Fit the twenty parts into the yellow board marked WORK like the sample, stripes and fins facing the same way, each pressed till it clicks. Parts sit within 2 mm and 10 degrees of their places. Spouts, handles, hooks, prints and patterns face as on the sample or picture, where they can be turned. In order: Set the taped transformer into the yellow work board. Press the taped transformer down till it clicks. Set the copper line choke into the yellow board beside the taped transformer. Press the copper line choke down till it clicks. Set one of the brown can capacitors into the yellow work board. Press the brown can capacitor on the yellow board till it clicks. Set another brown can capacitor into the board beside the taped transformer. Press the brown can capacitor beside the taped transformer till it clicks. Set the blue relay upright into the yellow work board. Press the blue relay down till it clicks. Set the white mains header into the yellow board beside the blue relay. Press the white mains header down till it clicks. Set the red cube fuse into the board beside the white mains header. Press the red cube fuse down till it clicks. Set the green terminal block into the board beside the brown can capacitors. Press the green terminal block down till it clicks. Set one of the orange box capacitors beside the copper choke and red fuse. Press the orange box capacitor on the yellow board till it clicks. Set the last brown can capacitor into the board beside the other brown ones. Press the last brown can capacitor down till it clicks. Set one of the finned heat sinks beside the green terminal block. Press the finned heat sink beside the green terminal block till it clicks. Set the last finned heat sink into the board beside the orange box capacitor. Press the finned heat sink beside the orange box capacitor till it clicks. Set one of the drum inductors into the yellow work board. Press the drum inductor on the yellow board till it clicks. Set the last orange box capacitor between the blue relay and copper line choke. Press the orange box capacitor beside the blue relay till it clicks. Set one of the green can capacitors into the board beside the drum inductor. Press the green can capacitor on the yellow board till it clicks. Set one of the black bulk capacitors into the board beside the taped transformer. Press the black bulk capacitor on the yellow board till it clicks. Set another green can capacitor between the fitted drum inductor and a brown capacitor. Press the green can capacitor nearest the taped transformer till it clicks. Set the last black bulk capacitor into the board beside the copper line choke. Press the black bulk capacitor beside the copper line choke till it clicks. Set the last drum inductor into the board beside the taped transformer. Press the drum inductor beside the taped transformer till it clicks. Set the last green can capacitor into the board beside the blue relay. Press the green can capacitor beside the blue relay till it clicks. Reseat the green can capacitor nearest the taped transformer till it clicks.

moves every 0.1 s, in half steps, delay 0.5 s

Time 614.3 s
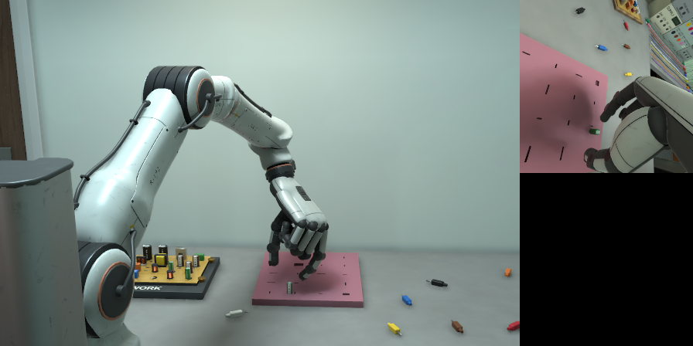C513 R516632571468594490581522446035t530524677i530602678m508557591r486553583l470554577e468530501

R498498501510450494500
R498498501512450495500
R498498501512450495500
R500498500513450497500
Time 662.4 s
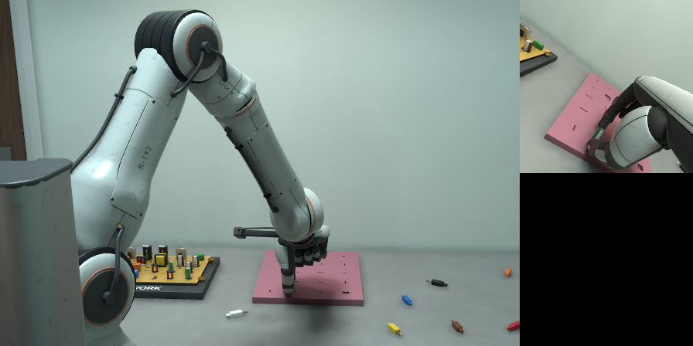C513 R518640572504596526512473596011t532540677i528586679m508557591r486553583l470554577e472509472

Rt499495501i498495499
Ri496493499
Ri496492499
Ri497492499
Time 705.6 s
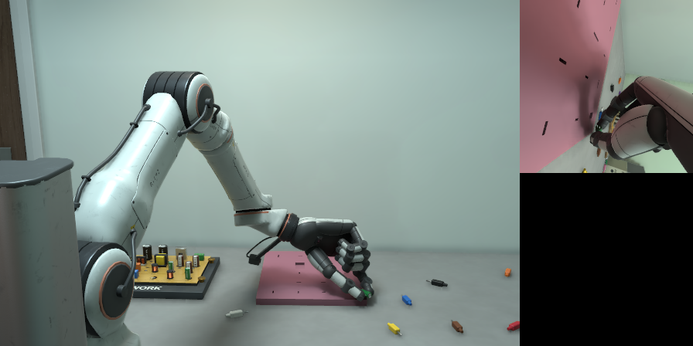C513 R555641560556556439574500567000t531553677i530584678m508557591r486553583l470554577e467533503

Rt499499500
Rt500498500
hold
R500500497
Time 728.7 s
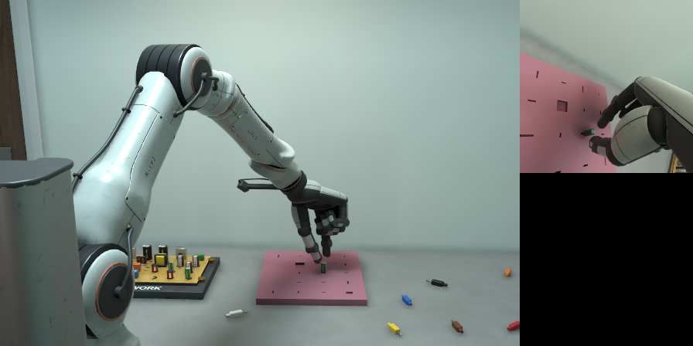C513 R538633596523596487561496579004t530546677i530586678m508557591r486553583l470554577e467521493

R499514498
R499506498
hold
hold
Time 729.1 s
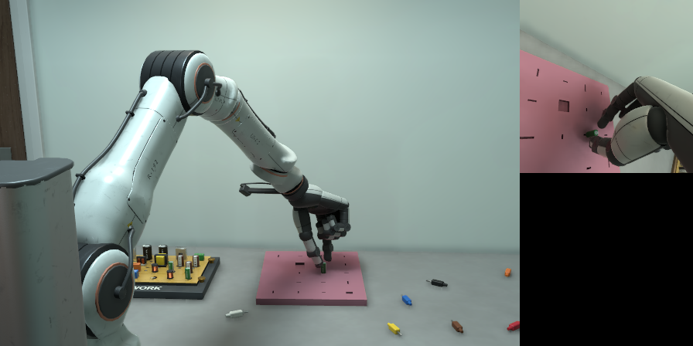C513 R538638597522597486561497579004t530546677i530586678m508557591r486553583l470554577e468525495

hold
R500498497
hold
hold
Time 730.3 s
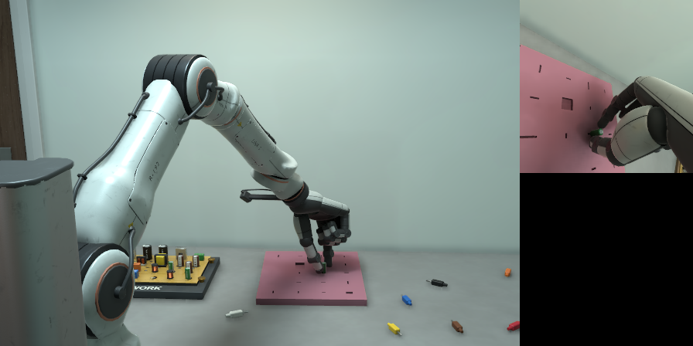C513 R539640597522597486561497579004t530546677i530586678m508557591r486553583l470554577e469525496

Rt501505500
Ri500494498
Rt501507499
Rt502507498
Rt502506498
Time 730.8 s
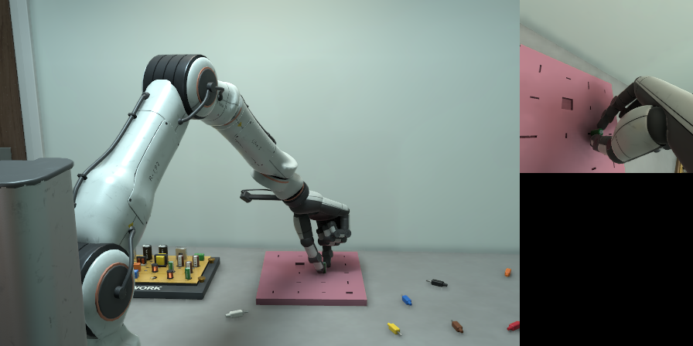C513 R539640597522597486561497579000t529549677i530580677m508557591r486553583l470554577e469525496

hold
hold
R499492498
R499484498
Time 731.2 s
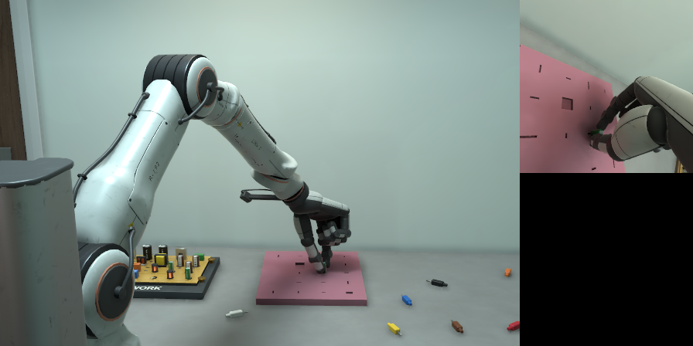C513 R539640597522597486561497579000t530549678i530579676m508557591r486553583l470554577e469525496

R499474498
R499472498
R499482498
hold
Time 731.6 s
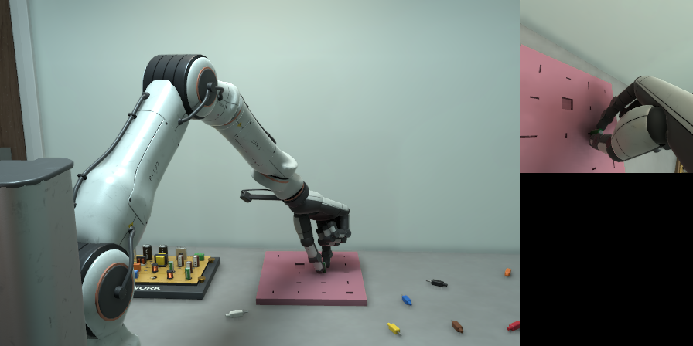C513 R539640597522597486561497579000t531550678i531579676m508557591r486553583l470554577e469525496

R500498497
hold
R499496498t498502499
R493486498t500503499i499495498
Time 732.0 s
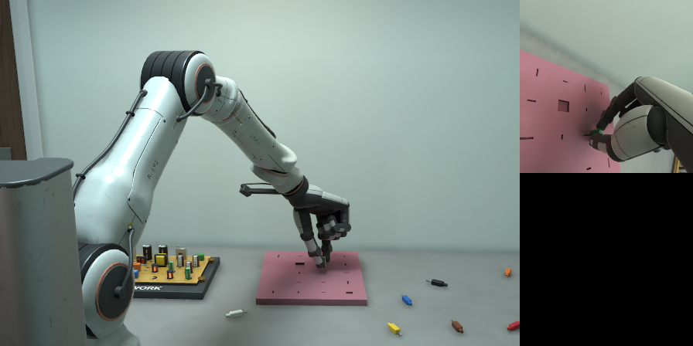C513 R539635597522597486561497579000t531550678i531579676m508557591r486553583l470554577e468523494

R483474499t501504498
R462468495500498500500t502507498i499495498
R441470492498498501500t502509497
R418474493498498501500t502509498
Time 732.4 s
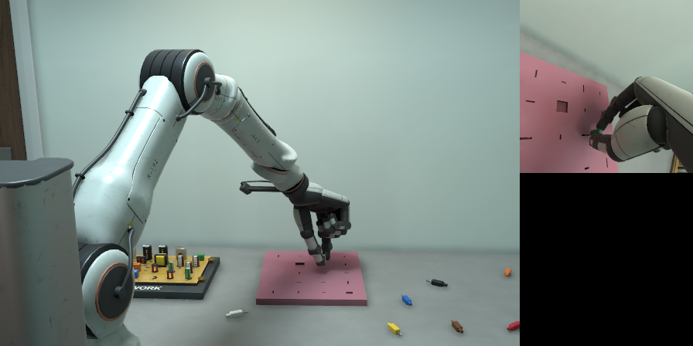C513 R539635597522597486561497579000t530549678i531579676m508557591r486553583l470554577e468523494

R401480491498498504500
R392486489
R392488489497498503500
R392492489495498504500
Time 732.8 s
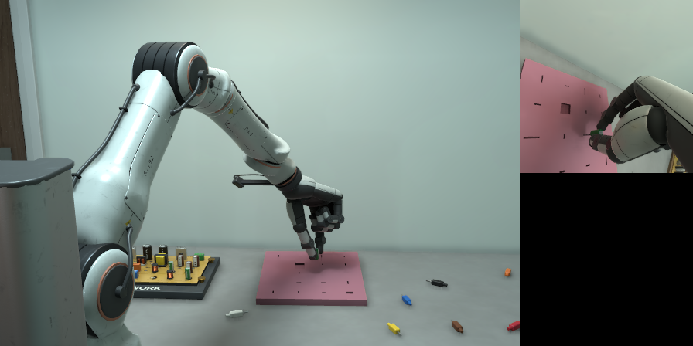C513 R531629596522597487560497580000t531549677i530578676m508557591r486553583l470554577e464519491

R393494491497498505500
R390494490497498505500
R389494489497498505500
R387494490497498505500
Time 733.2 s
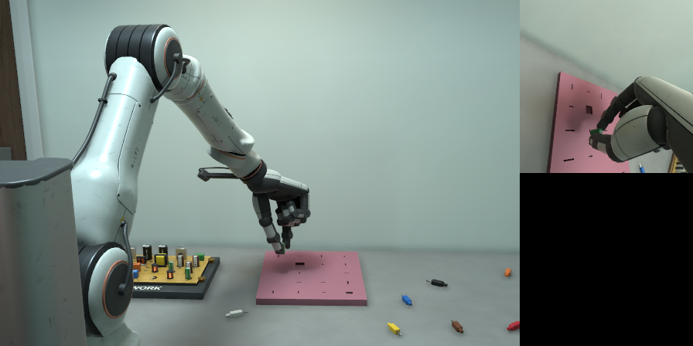C513 R508626594521597486559498581000t532550677i530579676m508557591r486553583l470554577e454512487

R389494489497496505500
R390496490
R390498490495498504500
R396502491495498504500
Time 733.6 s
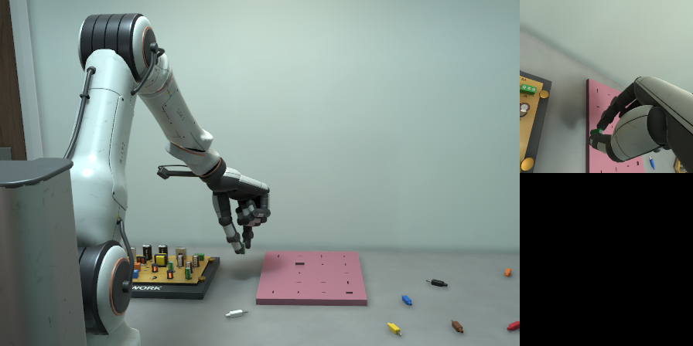C513 R485625592519597485558501582000t532550677i530579676m508557591r486553583l470554577e446509483

R399506491497498505500
R410514492
R425522492498498504500
R454534494
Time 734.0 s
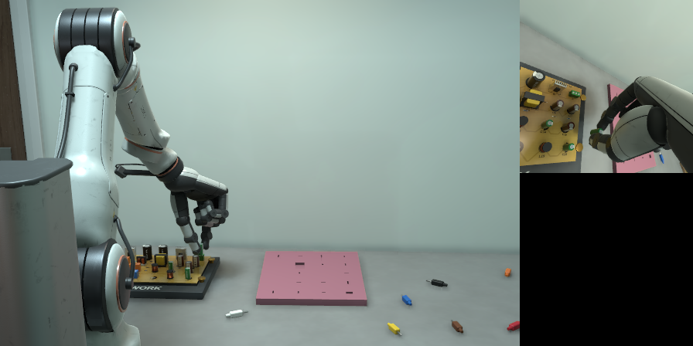C513 R461624590518597484556503583000t532550677i530579676m508557591r486553583l470554577e438507481

R479540497
R495534497
R500522497
hold
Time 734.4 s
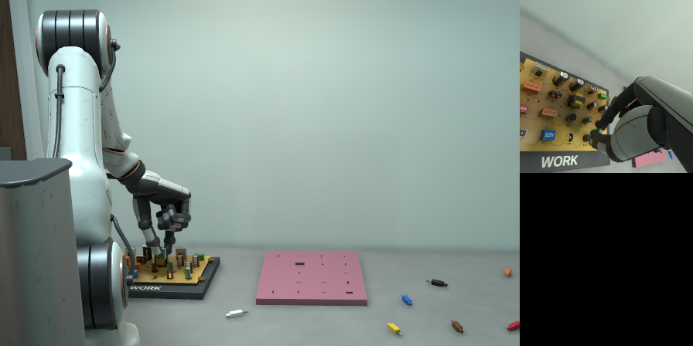C513 R441627589516597483555505583000t532550677i530579676m508557591r486553583l470554577e432508482

R503502497
hold
hold
hold
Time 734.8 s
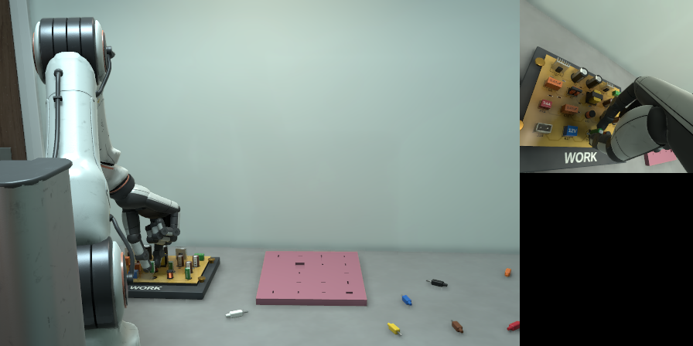C513 R438634589515597483555506584000t532550677i530579676m508557591r486553583l470554577e430511485

hold
R500500500500492500500
R500502500500484500500
R502502499
R502502499501496502500
R502504499
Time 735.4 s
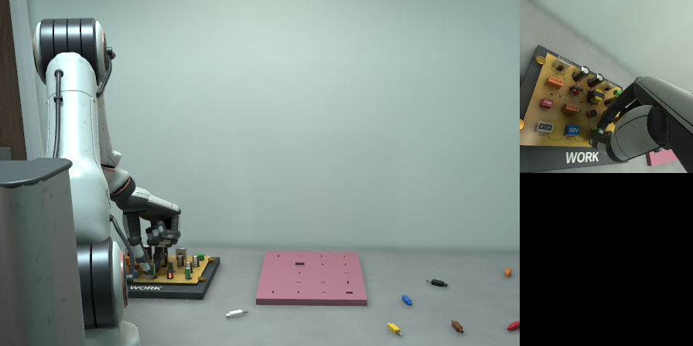C513 R438635589515597483555506583000t532550677i530579676m508557591r486553583l470554577e430511485

R502504499
hold
hold
R502498496
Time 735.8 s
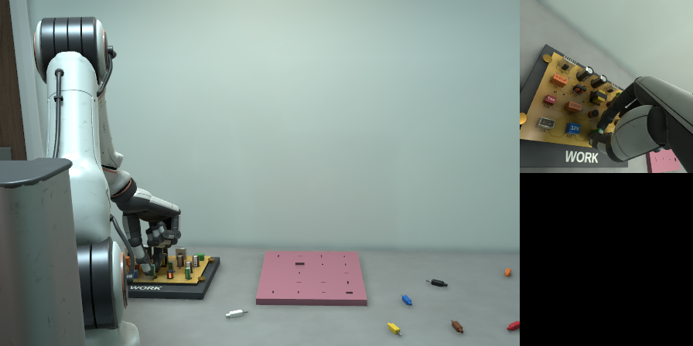C513 R438636589516597484548506587000t532550677i530579676m508557591r486553583l470554577e431510485

R502494496
R502494496499500498500
hold
R500500497
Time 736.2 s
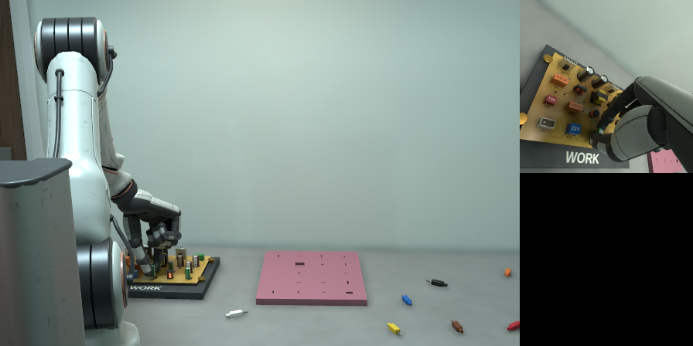C513 R438636589516597484548506587000t532550677i530579676m508557591r486553583l470554577e431510485

R502502499
R502502499
R502502499
hold
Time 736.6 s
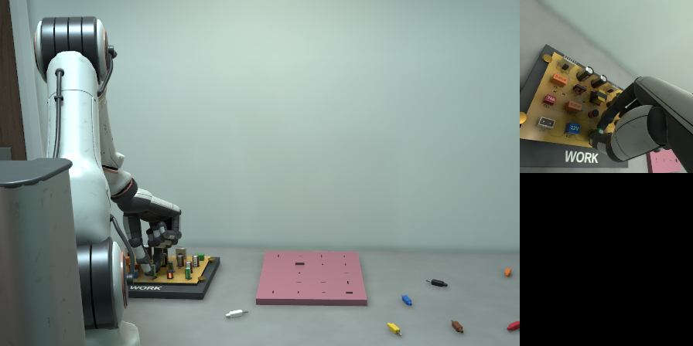C513 R438635589517597483548507587000t532550677i530579676m508557591r486553583l470554577e431510485

hold
hold
Rt501496500i499502500
Rt503497499
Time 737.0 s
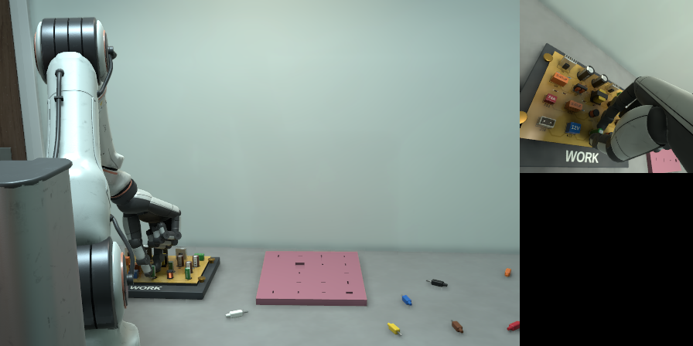C513 R438636589517597483548507587000t532550677i530579676m508557591r486553583l470554577e431511485

Rt503498499i499502500
Rt502498499i500502500
Rt498499500i501502500
Rt496500501i501503501
Rt496501501i501501501
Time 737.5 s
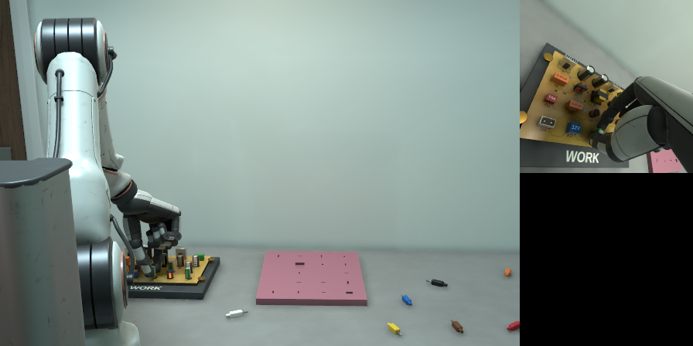C513 R438636589517597483548507587000t533548677i529580676m508557591r486553583l470554577e431511485

Rt497501500
hold
Rt499500500
hold
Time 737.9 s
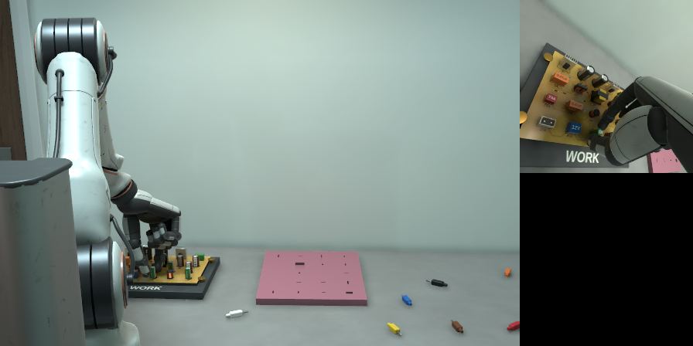C513 R438636589517597483548507587002t534546676i529583676m508557591r486553583l470554577e431511485

hold
R500496497i500501501
R499494496
R500488494501500502500
R502482496503500503500
R503478497507500505500
R504478499509500508500
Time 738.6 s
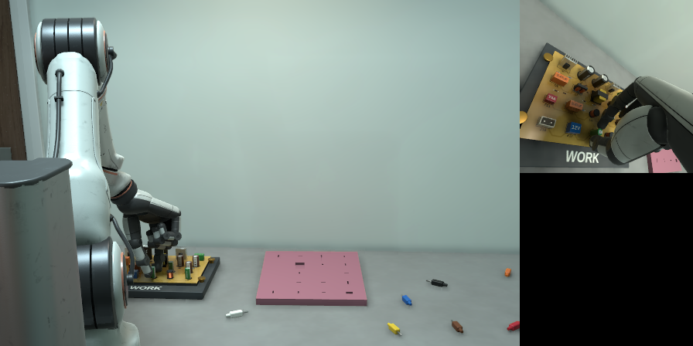C513 R438636589517597483548507587002t530547677i530583677m508557591r486553583l470554577e431510485

R509482505513502513500
R515488511517502517500
R516496513517500517500
R513500510516500516500
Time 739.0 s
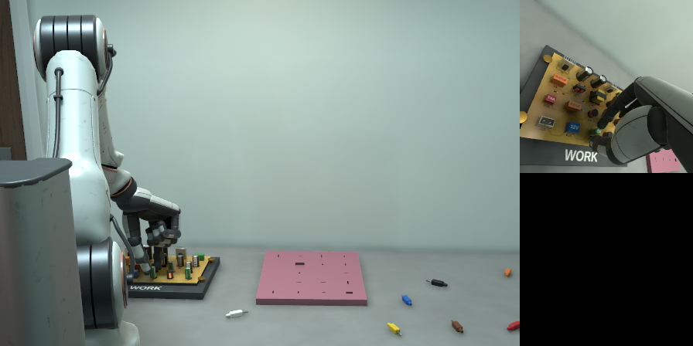C513 R438634588515598485548506588002t530547677i530584678m508557591r486553583l470554577e431509482

R508502504511500509500
R504504499
R502510496
R502516496
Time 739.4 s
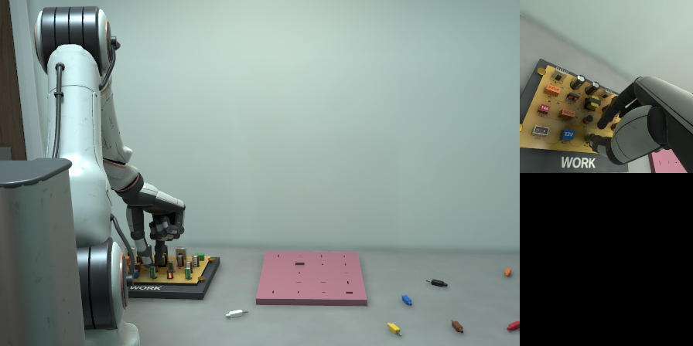C513 R439631591506600495548502588002t530547677i530584678m508557591r486553583l470554577e435506479

R500518494
R502526493
R505534493t500499501
R506540492
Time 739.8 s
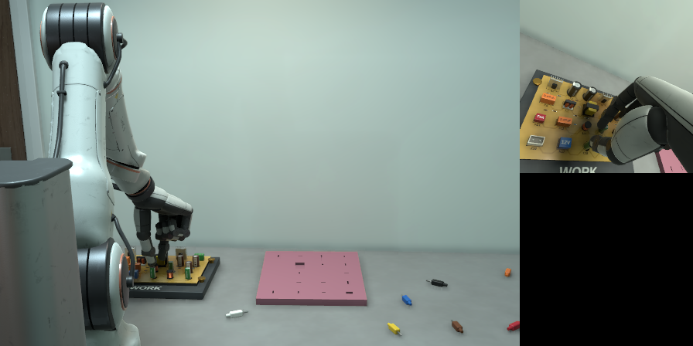C513 R440632592500600501548499588002t530547677i530584678m508557591r486553583l470554577e436506478

R505542493t501497502
Rt501495503
Rt501492503
Rt500490503
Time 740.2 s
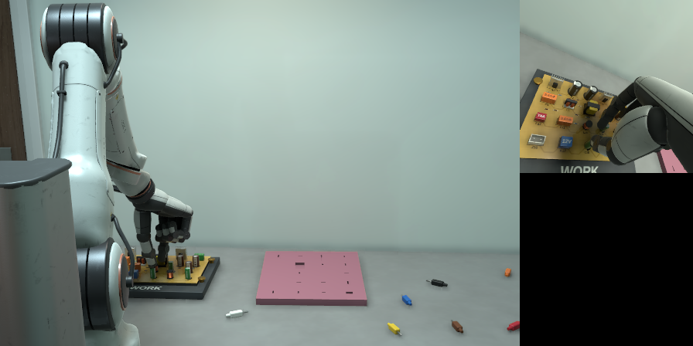C513 R440633592499600502548499588001t529549676i530584678m508557591r486553583l470554577e436506479

R505540493t500494501
R505530493t500494501
R505514493500502494500t500495500
R503490495t500494501
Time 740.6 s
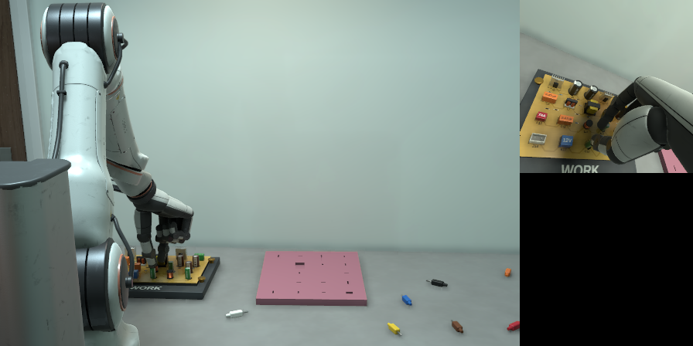C513 R440633592497600502547500588000t529550677i530584678m508557591r486553583l470554577e436506479

R503464495t502496501
R502442499t502499500
R500438500t500501500
R500454497t498501500
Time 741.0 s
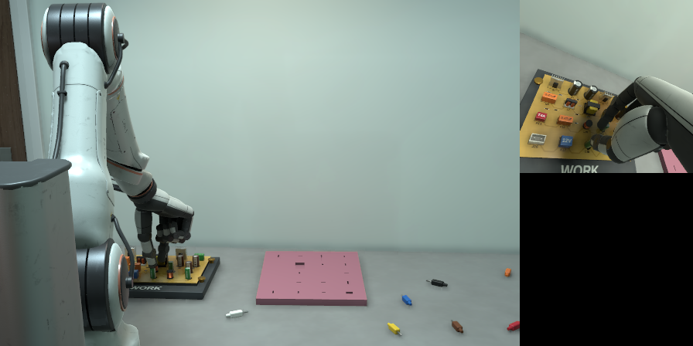C513 R440633592498600501548500588000t530550677i530584678m508557591r486553583l470554577e436506478

R500468497
R502484499
hold
hold
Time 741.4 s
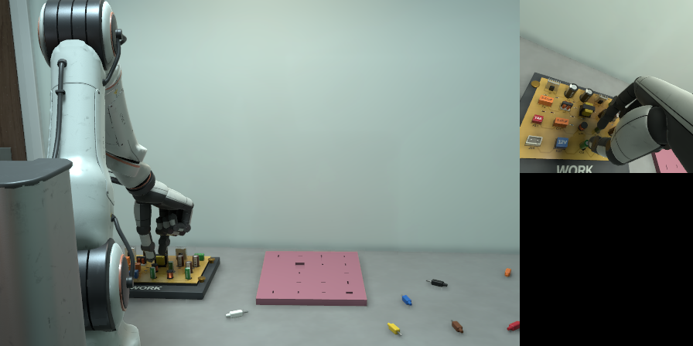C513 R441625592500600502548499588004t532545677i530584678m508557591r486553583l470554577e437503473

hold
R500498497
hold
R500494497t494482496i491525493m501505515r500504510l500502508
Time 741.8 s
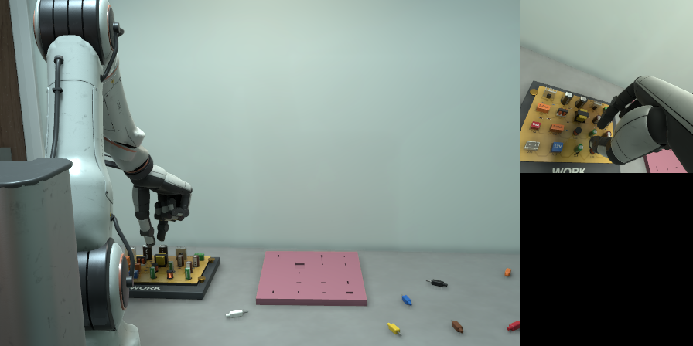C513 R441619592500600502548499588004t530546678i530584678m508557591r486553583l470554577e437502471

R502488499t492478497i491526500m501505514
R502476499t493483499i493518500m501504509r500504506l501502504
R502466499t497490497i498506497m500502503r500501503l501500502
R500460497t499497500i500500498m500500501r500500501l501500500
R500458497t500501501i500498499m500500498r500500499l500500498
R500464497t500498498i500501498m500500501r500500501l500500501
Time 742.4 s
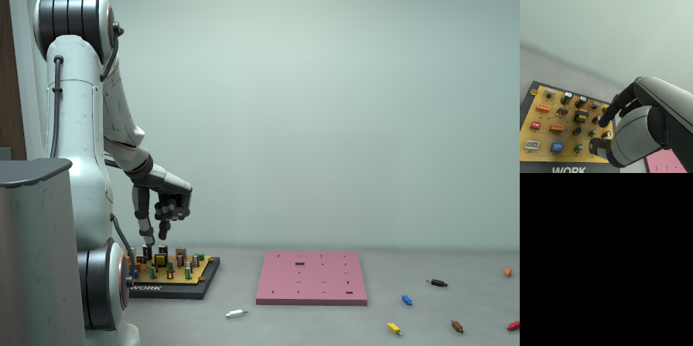C513 R441618591500600502548499588028t525533675i524603675m508560602r486556591l469555583e437502470

R502474499t500499500i500500499m500500501r500500501l500500501
R502484499t499502501i500498499m500500499r500500499l500500499
Rt499497502i499502499m500500501r500500501l501500500
Rt500500498i500502500m500500501r500500501
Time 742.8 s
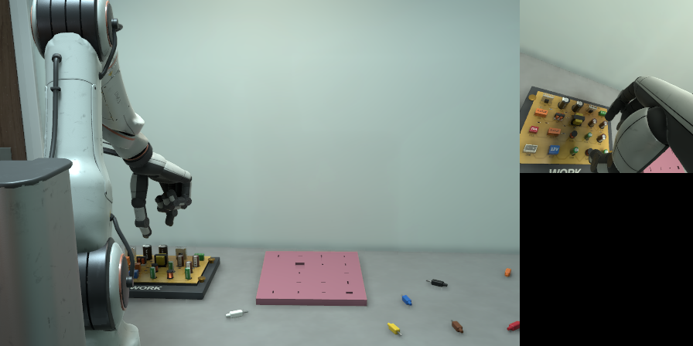C513 R441610591500600502548499588040t522524675i522608675m509562604r486557593l470556584e437500467

Rt500501501i500499500m500500501r499500500l501500500
Rt501506500i501494499m500500495r500500496l500500497
Rt501507501i501492499l501500496
Rt502503502i502498501m499499497r500500497l501500498
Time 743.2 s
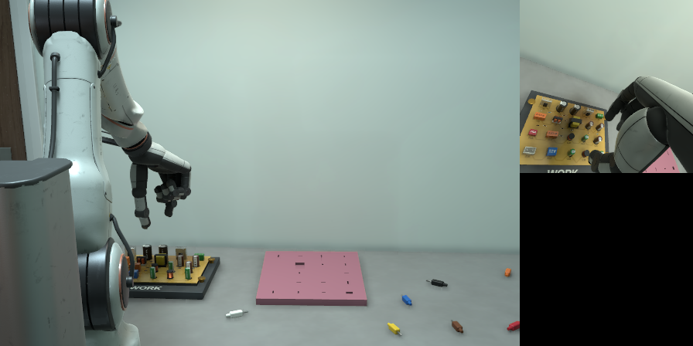C513 R441606591500600502548499588038t521524676i521607673m509562604r486557592l470556583e437500465

Rt502501502i502498501m499500497r499499498l501500498
Rt502502502i502498501m499500497r499499498
Rt502505501i502498501m500500497
Rt502506500i501498501m500499498r500499498l501499499
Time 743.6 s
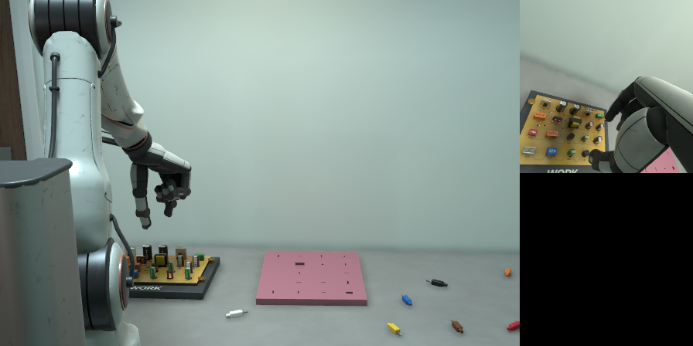C513 R441606591500600502548499588033t522528675i522603672m509562601r486557590l470556582e437500465

Rt503507500i501498501m500499498
Rt503508500i501498501m500499498r500499498l501499499
Rt503507500i502498501m500499498r500499498l501499499
Rt502507500i502498501l501499499
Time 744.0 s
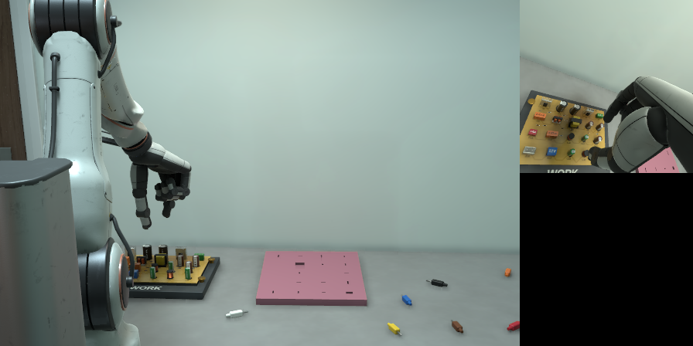C513 R441607591500600501548499588029t525531678i525601674m508562598r486556588l470556580e437500465

Rt501508499m500499498r500499498
Rt501507499i501498500m500499498r500500498l501500499
Ri501498500r500500498
Ri501498501m500499498r500500498
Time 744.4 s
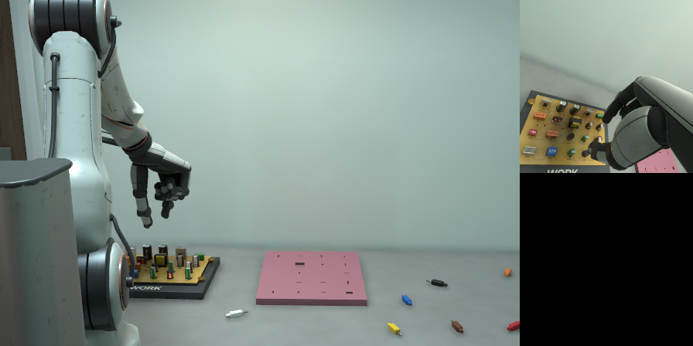C513 R441607591500600501548499588019t528540678i526599675m508560595r486555587l470554578e437500465

R502498499500496500500t500500501i503494501m500498497
R503504500500478500500i502494501
R504512502499460498500t500499500i501494500m500499499
R505512503500456500500i500494501
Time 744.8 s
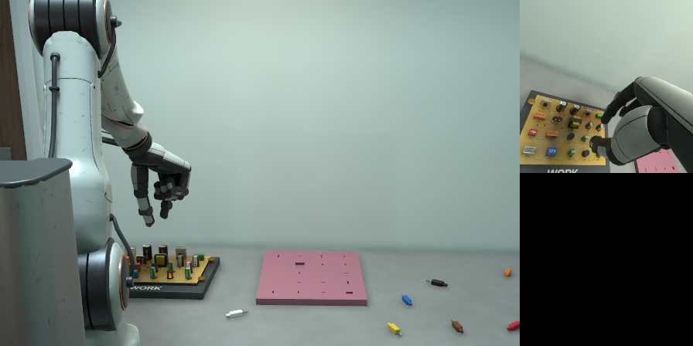C513 R441607591500600501548499588009t529548677i528597676m508559593r486554585l470554577e437500465

R505508503501460502500i500494500
R504508502503464500500i500494500
R504508502502466499500i500498500
R504508502500470500500
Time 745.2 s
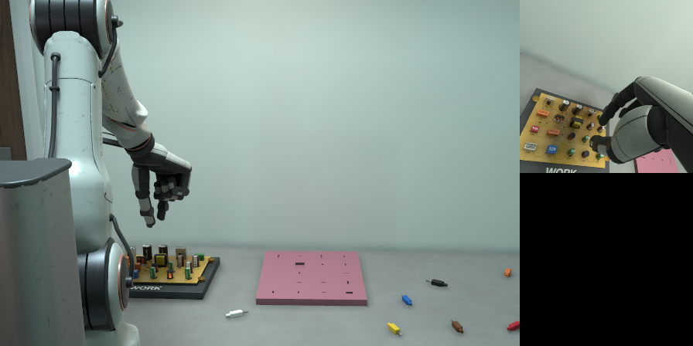C513 R441608592501600501534499594005t530548678i530590677m508557590r486554584l470554577e438500465

R504506502501470502500i500500501
R504506502501470502500
R504508502501470502500
R504508502501466502500
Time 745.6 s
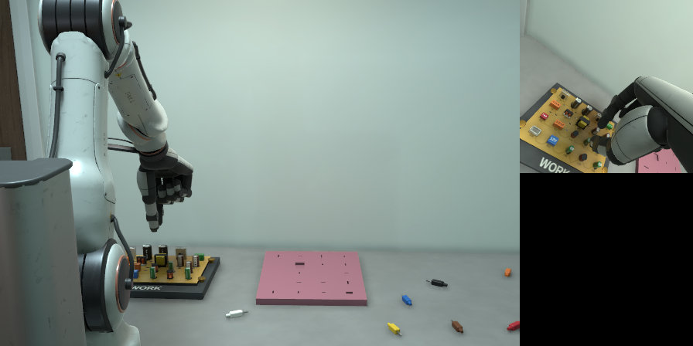C513 R442610593502600501506499600002t530547677i530584677m508557591r486554584l470554577e441500467

R504508502501464502500
R504510505503460500500
R504512505503454500500
R505514503501448502500
